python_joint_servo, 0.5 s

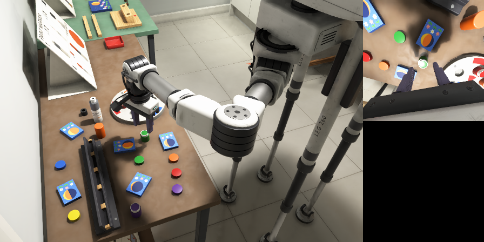R joints -36 101 91 124 82 83 70, 596 -178 829, 0 0 -100, 38 -93 0, 48. Torso joints 543. Base. Camera 870 481 1534, -39 -60 -70, -84 54 1
arm.servo_j([-0.627, 1.760, 1.589, 2.172, 1.428, 1.447, 1.223])
arm.gripper.move(0.048)
torso.move(0.543)
base.move(0.000, 0.000, 0.000)

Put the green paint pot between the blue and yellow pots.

arm.servo_j([-0.616, 1.718, 1.674, 2.177, 1.511, 1.401, 1.208])
